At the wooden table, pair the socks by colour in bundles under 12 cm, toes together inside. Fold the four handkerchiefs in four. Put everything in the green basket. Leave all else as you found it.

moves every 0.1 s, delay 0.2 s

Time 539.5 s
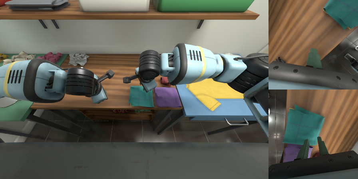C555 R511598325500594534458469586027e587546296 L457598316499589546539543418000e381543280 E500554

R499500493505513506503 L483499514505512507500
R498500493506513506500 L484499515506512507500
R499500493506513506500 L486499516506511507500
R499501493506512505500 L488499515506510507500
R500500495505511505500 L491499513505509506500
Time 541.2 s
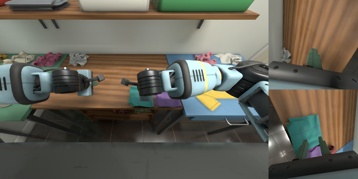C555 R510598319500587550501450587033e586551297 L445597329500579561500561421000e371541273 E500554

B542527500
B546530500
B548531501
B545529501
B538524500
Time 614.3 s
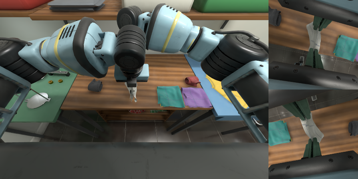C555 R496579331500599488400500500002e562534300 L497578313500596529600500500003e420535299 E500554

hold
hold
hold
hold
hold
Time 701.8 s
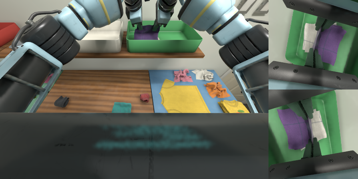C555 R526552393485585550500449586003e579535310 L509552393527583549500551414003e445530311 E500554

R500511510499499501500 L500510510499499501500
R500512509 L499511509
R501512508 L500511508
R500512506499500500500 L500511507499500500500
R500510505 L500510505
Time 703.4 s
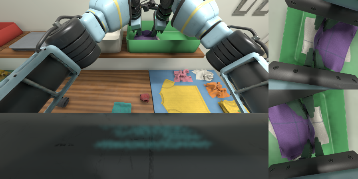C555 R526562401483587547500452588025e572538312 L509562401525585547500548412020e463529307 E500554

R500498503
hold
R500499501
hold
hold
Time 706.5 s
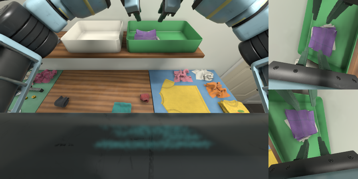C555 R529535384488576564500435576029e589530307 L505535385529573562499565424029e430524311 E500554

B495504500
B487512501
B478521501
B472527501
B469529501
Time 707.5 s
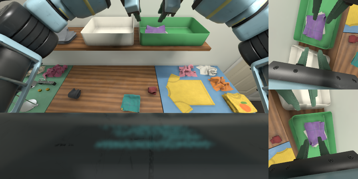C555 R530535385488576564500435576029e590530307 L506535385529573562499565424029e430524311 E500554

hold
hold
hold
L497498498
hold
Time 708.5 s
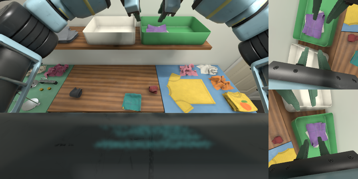C555 R529536384488576564500436576029e589530307 L505535385529573562499564424029e430524311 E500554

R499501479501500500500 L498501480501500500500
R499503469 L498503471
R498505463 L497506464
R497508461 L496509461
R497511463500500500503 L496512462500500500500
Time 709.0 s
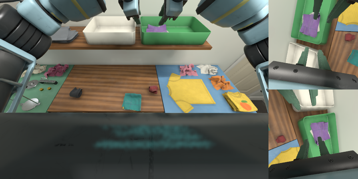C555 R529537372488575565500434575029e595532305 L504536373529572563500566424029e422526310 E500554

R497515468499500500500 L497515465499500499500
R496520472497499500500 L498520468497499499503e487506498
R496527474494497500500 L497528470495497500500
R497534475492495500500 L497535472492495500500
R497540477490493500500e510517495 L497541474490494500500
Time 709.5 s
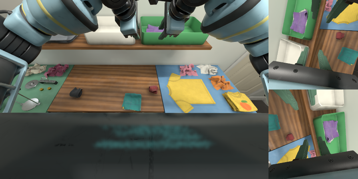C555 R527546355487577562499437578032e601537302 L502546354528574561502563423032e414530309 E500554

R496544480489492499503e509518495 L497543476489493499503
R496542486490492499500 L497542478489492499500
R496538491491491499500 L498538481491491499500
R496535494491490499500 L499535483492490499500
R496532497493489499500 L500532484493490499500
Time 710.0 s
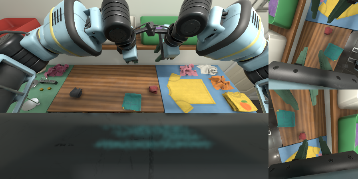C555 R525568345481587545486452587035e605547300 L501569341522584550515548413035e413541310 E500554

R495530498494488498500 L501530485493488499500
R495529499494487498503 L501529486493487498503
R494529498494486498500 L501529487494486498500
R494528498494485497503 L502528487494485497500
R495527498494484497500 L502526488494484497500e508515500
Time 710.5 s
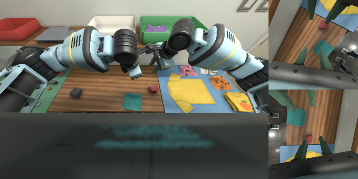C555 R522585344475593528463464586038e604555299 L501585333514589543537536414038e417551310 E500554

R495526499495484497500 L502526490495484497503e508514499
R495526499495484497500 L503526491495484497500
R494525499496484497500 L503526491496484497500
R494525498496484497500 L502526492497484497500
R494525498497484497503 L503525493497484497500
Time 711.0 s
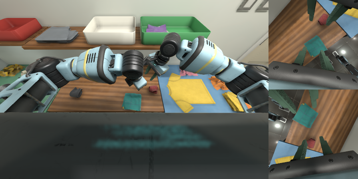C555 R519600343475596511437475573040e600561301 L502600327507593537563525427041e422560310 E500554

R494523499498484497500 L503523495497484497500
R494522499498484497504 L503522495498484497503
R493520499498484497500 L503521495498484497500
R492520499499483497500 L503520496498484497500
R493519499499483497500 L503519496499483497500
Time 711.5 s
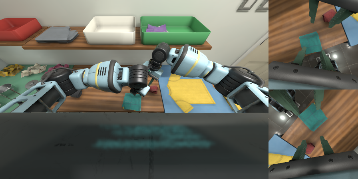C555 R516613343479598498416483551044e593565303 L504613324501594534584517449044e426570307 E500554

R493519499499483496503 L504519496499483497500
R492519499499484496500 L505519496499484497500e508513495
R492520499499485496500 L504521497499485497503e507513495
R493523499499486497500 L504523498499486496500e505515493
R493525500499487497500 L504525498499488496500
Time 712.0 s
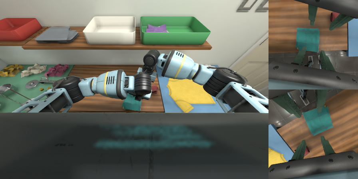C555 R512623342487599491403490523047e583568305 L506623322496595531597511477047e431578304 E500554

R493528500500490497500 L504528499500490497500
R494532499500492497500e484509500 L503532500500492497500
R495534499500494498500 L503533501500494498500
R495532500501495498500 L503531501500495498500
R496526499 L502525501500497498500
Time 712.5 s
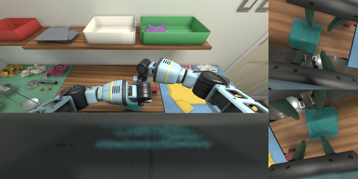C555 R508640342494599488400495504047e574573305 L508640322496596529600505496047e433588299 E500554

R498518499500498499500 L501518501500498499500
R499509500 L500509500
L500503500
hold
L500500500
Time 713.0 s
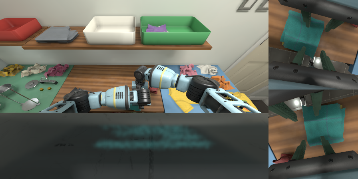C555 R507648342496599488400496501047e570577304 L509648322497596529600504499047e434591297 E500554

L500500500
R502502499500502499500 L500502499500502499500
R503505498500503499500 L500505498500503499500
R504509497500504499500 L499508498500504499500e494500500
R504510498500505498500 L499510498501505498500e493500500
R503511498500504499500 L499511498501504498500
R501512499500503499500 L500512498500503499500
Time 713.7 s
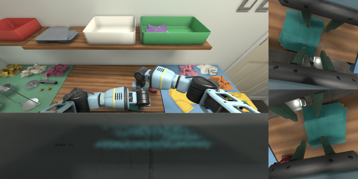C555 R508651341497599488400498506047e570578304 L508651322500596529600502494047e431592296 E500554

R501513499 L500513500
R500511500 L500511500
R500507500 L500508500
R500505500 L500505500
hold
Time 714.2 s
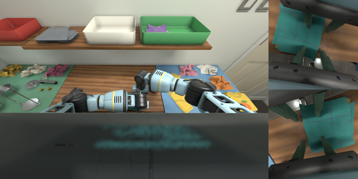C555 R509657340498599488400500510047e568581302 L508657321502595530600501491047e431594294 E500554

R500501500 L500501500
hold
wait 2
R500501500501500501500 L500501500
R500501501 L500502500499500500500
R500502501 L500502500
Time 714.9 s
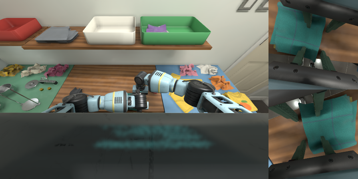C555 R509658340498599488400499510047e569581302 L508658321502595530600501491047e431594294 E500554

L500501500
R500502500 L500502500
L500502500
R500502499 L500502500
R500502500500500500493 L500502500500500500493
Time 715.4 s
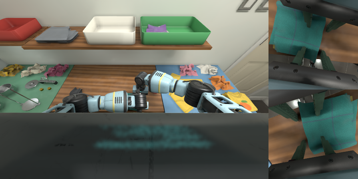C555 R509659340498599489400499510047e568582302 L508659321502596529600501491047e431594294 E500554

R499502500 L499501500
R498500500500500500494 L497500500500500500487
R497500500499500498500 L496500500500500499500
R497501501499500496496 L497501500500500497496
R496500501499500492500 L497501501499500492500
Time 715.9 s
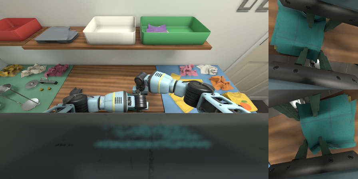C555 R508660340498599489400499510034e567582302 L508659321502596529600500491033e430595294 E500554

R497500500499500489496 L497500501499500488496
R497501500499500487500 L496501501499500487500
R498501501499500488493 L497501500499500488494
R497502501500499491500 L496502500499500492500
R498502501500500494500 L497503501499500495500
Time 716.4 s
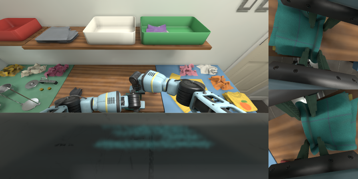C555 R506659341515598486402516509021e554580303 L506659322519594528598483491021e419596291 E500554

R499502500500500497500 L498503501499500497500
L498503500
L498503500500500500500
hold
L499503500500500500497
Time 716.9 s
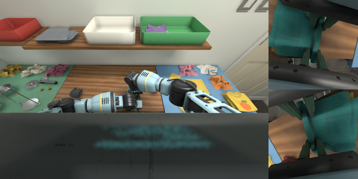C555 R505659341522597486403524509019e549579303 L505658321526593527597476491019e416597290 E500554

R499501500499500499500 L498503501
R498499500499500500494 L497502501500500501497
R497499501500500502500 L497501501500500502500
R498500501500500504495 L497501501500500504496
R498500500500500504500 L497501500500500505500
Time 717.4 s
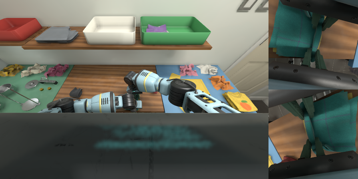C555 R505658341522597486403523509014e549579303 L505658321525593527597477491014e416596289 E500554

R498501500501501504494 L498501500500500505494
R498501500501500505494 L498501500501500504494
R499501501500500505500 L498501500501500504500
L499501500500500503500
R499501500
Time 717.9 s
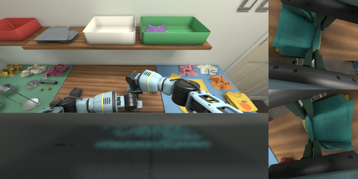C555 R504658341513598486402515509004e554580303 L503659322517594528599485491009e419596291 E500554

R499501500500500500490
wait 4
L500500500
R500499500 L500499500
R500498500 L500498500
R500497501 L500497500
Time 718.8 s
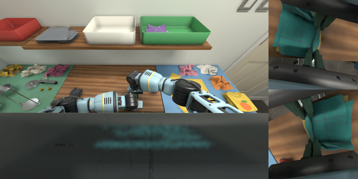C555 R504658341513598486401514510004e554580303 L503659322516595528599486491009e419596291 E500554

R500497500 L500496500
R500496500 L500495500
R501495500 L500495500
R501494500 L500494500
R500493500 L500493499
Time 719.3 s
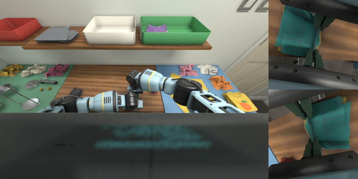C555 R504656341513598486401514509003e555579303 L503656322516595528599486491004e419595292 E500554

R500493500 L500493499
R500496501 L500496500500500500490
hold
hold
R500500500
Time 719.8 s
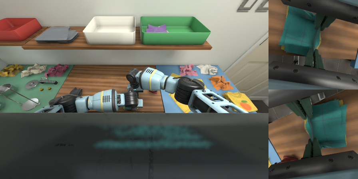C555 R504653341513598486401514509003e556578304 L503654322516595528599486491004e418594292 E500554

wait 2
R501500500500500500510
R503500500
R503500500
R502500500
hold
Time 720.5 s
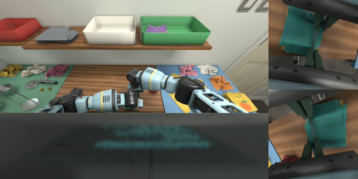C555 R505653341513598486401514510013e557578304 L503654322516595528599486491004e419594292 E500554

hold
hold
R500498500
R500497500500500500496
R499498500
R498499500500500500487
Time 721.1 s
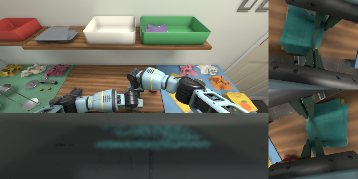C555 R505653341513598486401514509013e557578304 L503654322516595528599486491004e418594292 E500554

R497500500
R497500500
hold
hold
hold
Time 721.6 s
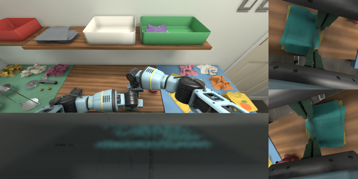C555 R504652341513598486401514509003e556578304 L503654322516595528599486491004e419594292 E500554

hold
R499499500 L500497500
R499497500500499501500 L500495500
R499494500 L499492500500499501500
R499493499500500501500 L499491500e500494505
R498492499500500501500 L499489500500500501500
R498492500500499502500 L498489500500500501500
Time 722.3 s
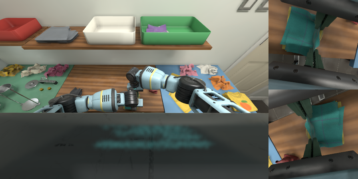C555 R503650341512598487401513509003e557577305 L503651322515595528599487492004e418593293 E500554

R498492500 L498490501500499501500
R498493499500499501500 L499491501500499501500
R498495500 L500493500
R499496500500500501500 L500496500
L500498500
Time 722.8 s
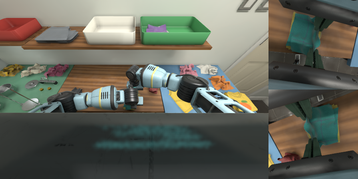C555 R502646340510599487401511507003e559575305 L502645322513595528599489492004e418591295 E500554

hold
hold
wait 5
R500504500 L500504500
R501508500 L500508500500500501500
R501509500 L501510500
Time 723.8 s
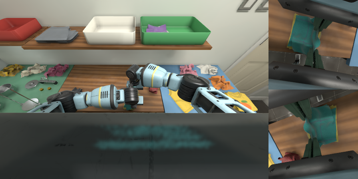C555 R502646341509599487401510507003e559576305 L502645322513595528599489492004e418591295 E500554

R501508500501500500500 L501509500
R501508500 L501509499
R501508500 L501508500
L501505500
R500502500
